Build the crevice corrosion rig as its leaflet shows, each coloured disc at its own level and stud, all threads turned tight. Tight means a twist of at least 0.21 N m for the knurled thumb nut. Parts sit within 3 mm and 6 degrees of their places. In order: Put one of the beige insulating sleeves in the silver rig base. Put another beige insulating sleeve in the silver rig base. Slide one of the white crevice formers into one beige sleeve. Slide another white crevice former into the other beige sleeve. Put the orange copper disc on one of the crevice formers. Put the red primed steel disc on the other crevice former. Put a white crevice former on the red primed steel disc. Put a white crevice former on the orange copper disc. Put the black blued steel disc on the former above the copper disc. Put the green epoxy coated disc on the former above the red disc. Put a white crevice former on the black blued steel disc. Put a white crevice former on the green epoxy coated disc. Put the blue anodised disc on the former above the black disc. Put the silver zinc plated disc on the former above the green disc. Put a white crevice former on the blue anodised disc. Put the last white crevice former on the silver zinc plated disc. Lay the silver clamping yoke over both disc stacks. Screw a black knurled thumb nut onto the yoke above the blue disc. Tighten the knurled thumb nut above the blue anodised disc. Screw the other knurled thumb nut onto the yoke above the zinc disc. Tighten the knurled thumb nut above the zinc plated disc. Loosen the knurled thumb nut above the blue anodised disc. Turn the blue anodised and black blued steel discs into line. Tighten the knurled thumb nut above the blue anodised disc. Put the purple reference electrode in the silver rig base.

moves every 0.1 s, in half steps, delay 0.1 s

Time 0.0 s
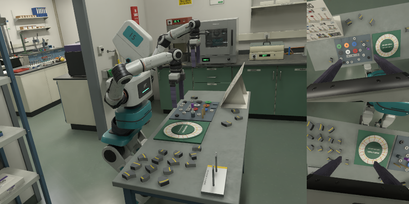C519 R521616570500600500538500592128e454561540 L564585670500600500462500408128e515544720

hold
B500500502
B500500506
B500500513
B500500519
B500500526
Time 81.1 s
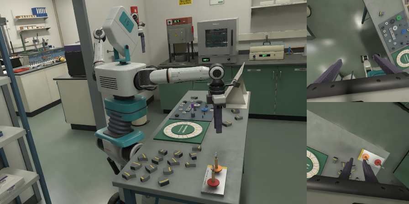C519 R559627506500600499492499400038e486564521 L461564748500600500573500432128e397523720

R526496626e522490505
R521498629e526490504
R517502628e534492505
R513504628e540494507
R508506629
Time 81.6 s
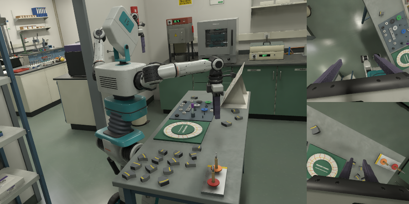C519 R565626538500600499492499400038e492561522 L461564748500600500573500432128e397523720

R505508628
R501510626
R496510627
R492512628e575516520
R486514626
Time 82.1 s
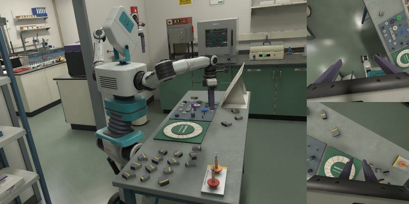C519 R566628573500600499492499400038e507559527 L461564748500600500573500432128e397523720

R482516625
R480516626
R477518621
R476518606
R475516591
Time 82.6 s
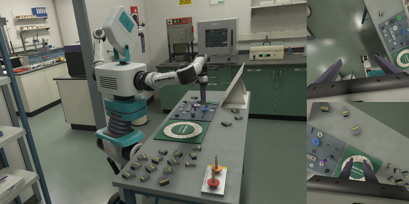C519 R560633610500600499492499400038e540579542 L461564748500600500573500432128e397523720

R474518586e577630599
R470522599e563592609
R463522614e555552621
R455528618e544524617
R452532615e533498605
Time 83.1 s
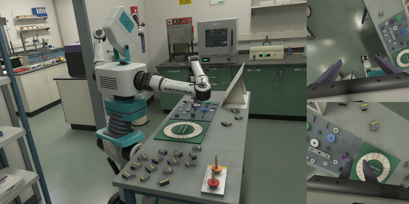C519 R553638634500600499492499400038e555600566 L461564748500600500573500432128e397523720

R449536610e524484600
R452540602e516478592
R458546585e507488574
R467550563
R480558536
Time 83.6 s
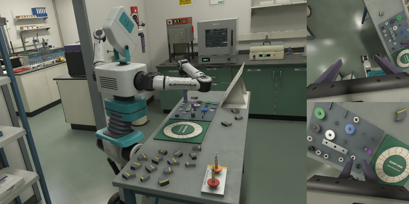C519 R539649665501600498492498400038e561599597 L461564749500600500573500432128e397523720

R494562513
R499552502
R501538498
R500520500
R500508500
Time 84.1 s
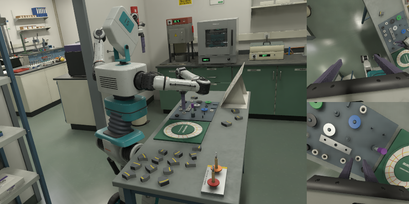C519 R538663667500600499492499400038e560604597 L461564748500600500573500432128e397523720

hold
hold
R500500500
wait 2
R500514500
R500530500502500501500
